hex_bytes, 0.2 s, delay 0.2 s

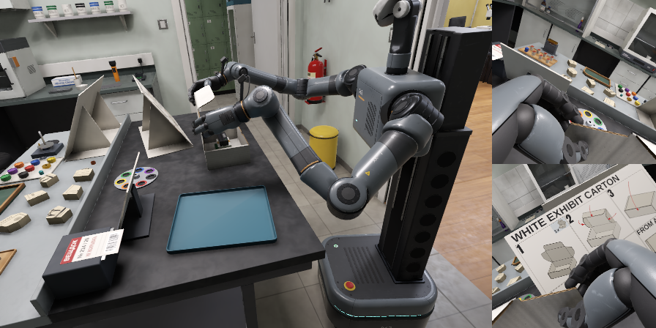R -234 308 1156, -30 47 -83, -94 1 35, 23, tips 17 28 124, 25 67 125, 6 67 124, -14 67 121. L -166 311 832, -63 48 61, 69 0 72, 18, tips 17 -31 123, 25 -65 125, 6 -66 124, -13 -41 65. Base. Camera 500, -4 48 87, 100 8 0

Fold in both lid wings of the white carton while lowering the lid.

800800800800800800E0A80080C8007FA7E28038007E08008087DB800800800800800800800E5A7FD7D27FB7FA81D7FF80081F800800800800800800800
